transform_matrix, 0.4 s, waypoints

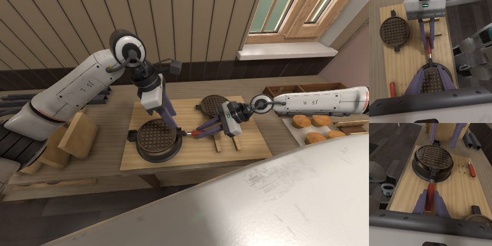R 391 -184 63, 24 66 -71, 96 -25 9, 24. L 421 -74 170, -7 -28 -96, -97 24 0, 45. Base. Head -19 54. Camera 139 -24 535, 56 -19 -81, -32 -95 0
right matrix: 0.123 0.963 0.238 0.391 0.703 -0.254 0.664 -0.184 0.701 0.085 -0.708 0.063; gripper: 0.024
left matrix: -0.235 -0.970 -0.066 0.421 -0.928 0.244 -0.281 -0.074 0.288 -0.004 -0.958 0.170; gripper: 0.045
base: 0.000 0.000 0.000
head: -0.330 0.943

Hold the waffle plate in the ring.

right matrix: 0.331 0.943 0.028 0.394 0.703 -0.266 0.659 -0.182 0.630 -0.198 -0.751 0.088; gripper: 0.000
left matrix: -0.232 -0.970 -0.074 0.421 -0.929 0.244 -0.278 -0.076 0.288 0.004 -0.958 0.168
